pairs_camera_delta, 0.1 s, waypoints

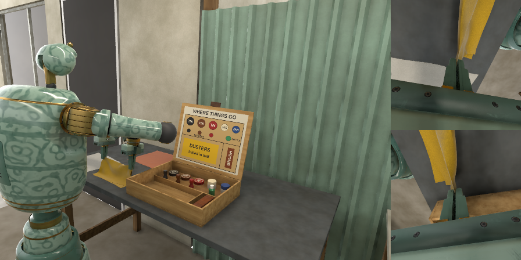R -328 190 1317, -10 98 14, 58 -6 81, 3. L -518 152 1453, -10 98 14, -57 6 -82, 3. Base. Camera 599, 4 -97 -23

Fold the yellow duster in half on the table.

R: position x=+21 y=+33 z=+38 rotation rx=-4.4 ry=-0.8 rz=+3.2 grip=-2 | L: position x=+20 y=+32 z=+38 rotation rx=-4.6 ry=-0.9 rz=+3.1 grip=-2 | base forward=+0 left=+0 turn_left=+0.0
